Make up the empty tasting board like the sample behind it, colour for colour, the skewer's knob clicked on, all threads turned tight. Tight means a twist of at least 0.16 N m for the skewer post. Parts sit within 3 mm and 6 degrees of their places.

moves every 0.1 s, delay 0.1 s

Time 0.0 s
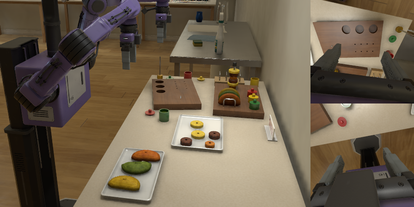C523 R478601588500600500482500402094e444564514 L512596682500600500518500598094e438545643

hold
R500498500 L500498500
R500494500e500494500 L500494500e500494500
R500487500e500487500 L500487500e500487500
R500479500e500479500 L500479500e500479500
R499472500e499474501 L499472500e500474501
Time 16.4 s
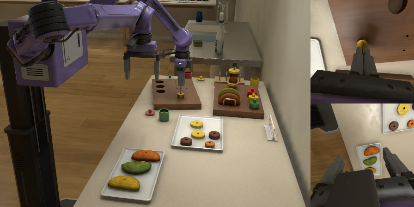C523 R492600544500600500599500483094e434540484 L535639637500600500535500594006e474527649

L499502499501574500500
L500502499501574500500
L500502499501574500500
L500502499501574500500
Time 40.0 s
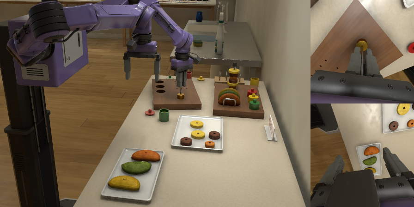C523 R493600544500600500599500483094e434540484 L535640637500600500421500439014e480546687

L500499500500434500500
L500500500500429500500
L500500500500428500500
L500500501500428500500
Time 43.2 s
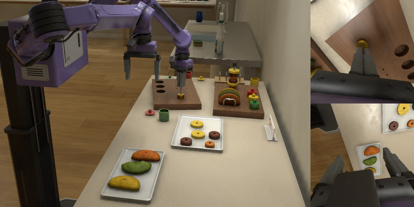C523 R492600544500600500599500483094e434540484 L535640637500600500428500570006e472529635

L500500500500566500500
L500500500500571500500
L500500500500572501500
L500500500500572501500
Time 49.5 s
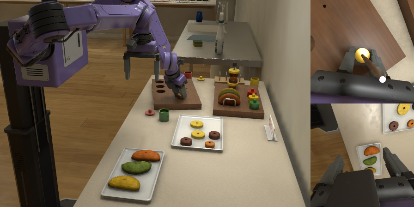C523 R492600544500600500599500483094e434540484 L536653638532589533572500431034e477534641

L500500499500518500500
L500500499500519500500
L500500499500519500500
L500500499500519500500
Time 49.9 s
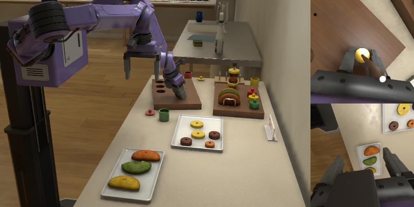C523 R492600544500600500599500483094e434540484 L536653638537589527558500419034e476532642

L500500499500518500500e498495504
L500500499500518500500
L500500499500518500500
L500500499500518501500
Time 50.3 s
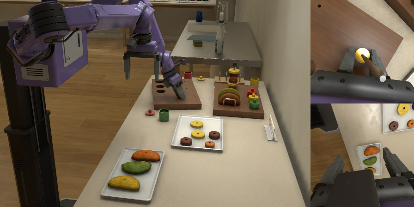C523 R492600544500600500599500483094e434540484 L536653638543589517538500407034e475530642

L500500499500518501500
L500500499500519500500
L500500499500519500500
L500500499500519500500
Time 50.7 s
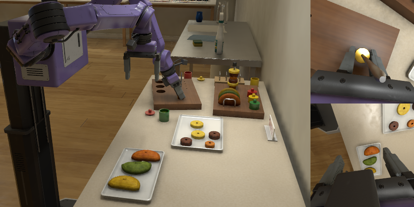C523 R492600544500600500599500483094e434540484 L536653638545589508518500402034e475529645

L500500499500518500500
L500500499500518500500
L500500499500519500500
L500500498500519500500
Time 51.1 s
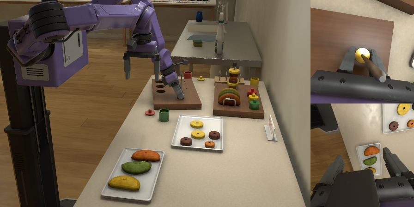C523 R492600544500600500599500483094e434540484 L536653637546589499497500400034e477529655

L500500498500519500500
L500500498500518500500
L500500498500519500500
L499500498500519500500
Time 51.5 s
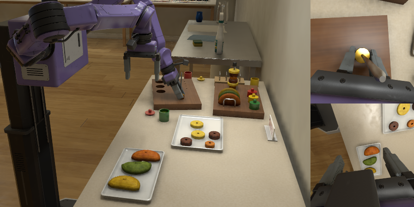C523 R492600544500600500599500483094e434540484 L536653637545589491479500402034e478530663

L499500499500518500500
L499500499500513500500
hold
hold
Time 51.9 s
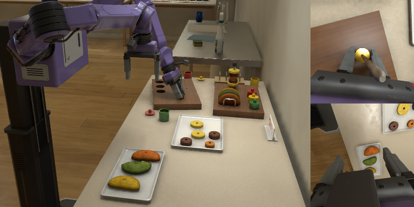C523 R493600544500600500599500483094e434540484 L536653637542589481458500409034e478531669

L500500500500500500500
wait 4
L500500499500505500500
L499500499500510500500
L499500499500511500500
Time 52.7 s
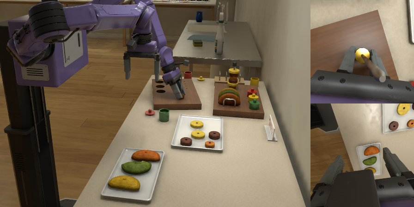C523 R492600544500600500599500483094e434540484 L536653637541589480456500410034e478531669

hold
hold
hold
hold
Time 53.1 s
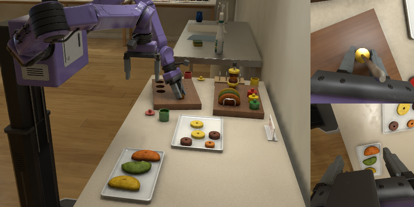C523 R493600544500600500599500483094e434540484 L536653637540589477449500414034e478532671

L500500500500501500512
hold
hold
L500499500
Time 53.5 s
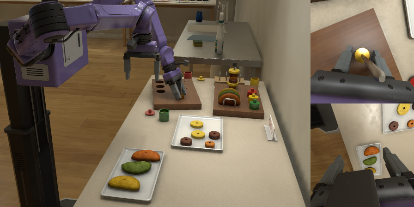C523 R492600544500600500599500483094e434540484 L536653637539589477448500414046e478532671

L500495500
L500488500
L500475500
L500460500
L500446500
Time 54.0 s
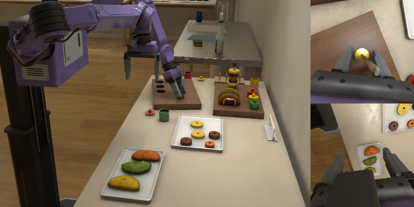C523 R493600544500600500599500483094e434540484 L536650637539589476448500415046e476529670

L500437500
L499434500
L499434500e455464458
L495442491502497503500e455474441
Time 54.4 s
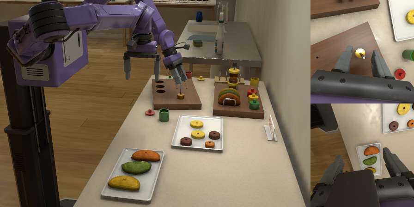C523 R493600544500600500599500483094e434540484 L536632637540589476448500415046e465516661

L489454475504491507500e456487420
L485471468505489509500e464497428
L488485475e479499462
L494495488502496504500e494498499
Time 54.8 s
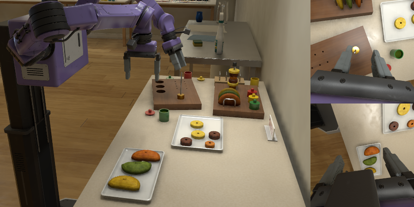C523 R492600545500600500599500483094e434540484 L534616633537591480452500412046e450509640

Le503495521
L500501502500499501520e506495528
L494508489501496504500e504501504
L486517470503490508500e501510470
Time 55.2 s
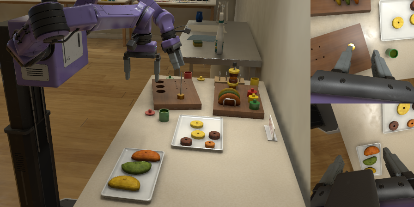C523 R492600544500600500599500483094e434540484 L532614628534593484457500410046e449508641

L483520464504489509500e498515456
L488514473e498512466
L494507488502496503500e499506484
Le500502495
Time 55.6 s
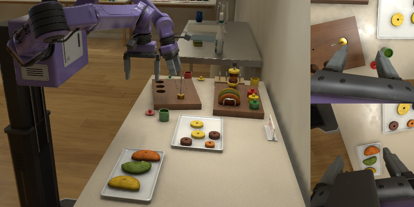C523 R492600544500600500599500483094e434540484 L528618620528596490465500406066e449512632

hold
hold
hold
hold
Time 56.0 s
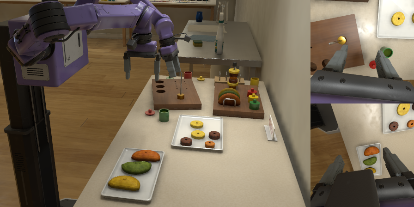C523 R493600545500600500599500483094e434540484 L527620619526596491467500405066e449512631

hold
hold
hold
L500500501
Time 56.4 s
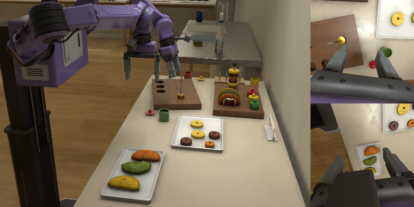C523 R493600544500600500599500483094e434540484 L527620619526596491467501405066e449512631

hold
hold
hold
hold
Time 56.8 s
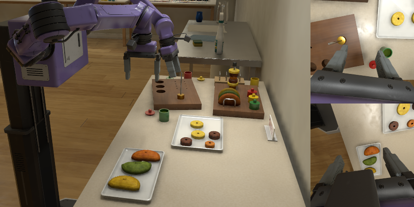C523 R493600544500600500599500483094e434540484 L527620619526596491467501405066e449512631

hold
L501501496498501500500
L503505486496503498500
L505510472493505496500
